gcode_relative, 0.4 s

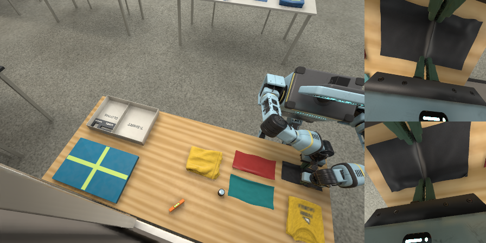R 427 54 33, 13 1 -99, -1 -100 -1, 4. L 524 54 31, -15 1 -99, 1 100 1, 7. Base. Camera 1008 -519 1136, -51 -19 -84, -32 95 -2

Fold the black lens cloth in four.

T1 G91 G1 X-1.6 Y-5.0 Z47.1 A0.1 B-0.1 C2.3 S0.0
T2 G91 G1 X-0.9 Y-1.2 Z44.8 A0.0 B-0.1 C2.3 S7.8
